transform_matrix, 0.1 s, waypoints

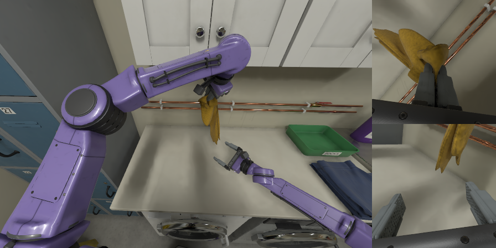R 576 -89 134, 63 75 -21, 75 -51 43, 94. L 601 15 436, 53 19 -83, 60 61 52, 8. Base. Head 11 40. Camera 134 17 674, 75 15 -64, 20 -98 0
right matrix: -0.217 0.746 0.630 0.576 0.427 -0.507 0.748 -0.089 0.878 0.431 -0.209 0.134; gripper: 0.094
left matrix: -0.603 0.598 0.527 0.601 0.770 0.608 0.191 0.015 -0.206 0.522 -0.828 0.436; gripper: 0.008
base: 0.000 0.000 0.000
head: 0.200 0.700

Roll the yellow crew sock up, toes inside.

right matrix: -0.211 0.751 0.626 0.575 0.418 -0.510 0.752 -0.089 0.884 0.421 -0.206 0.134
left matrix: -0.642 0.570 0.513 0.600 0.735 0.647 0.203 0.013 -0.216 0.507 -0.834 0.434; gripper: 0.005
base: 0.000 0.000 0.001
head: 0.196 0.701
